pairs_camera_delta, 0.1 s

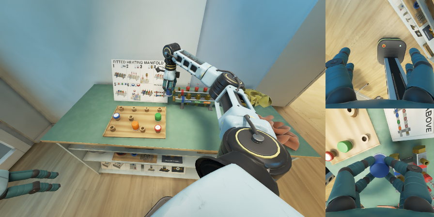R 42 -120 683, -1 73 69, 41 -62 66, 16, tips 19 -16 129, 19 16 130, -19 17 130, -19 -17 130. L -347 226 263, 0 72 69, 75 -46 48, 112, tips 19 66 131, 19 -66 131, -19 -66 131, -19 66 131. Base. Head -41 44. Camera 553, 0 -72 -69

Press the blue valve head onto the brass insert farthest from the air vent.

R: position x=+70 y=-16 z=+13 rotation rx=-0.1 ry=+0.1 rz=-0.7 grip=-15 thumb thumb_x=-1 thumb_y=+20 thumb_z=-10 index index_x=+0 index_y=-34 index_z=-20 middle middle_x=+0 middle_y=-34 middle_z=-20 ring ring_x=+0 ring_y=+34 ring_z=-20 | L: position x=+0 y=+0 z=+0 rotation rx=+0.0 ry=+0.0 rz=+0.1 | base forward=+0 left=+0 turn_left=+0.0
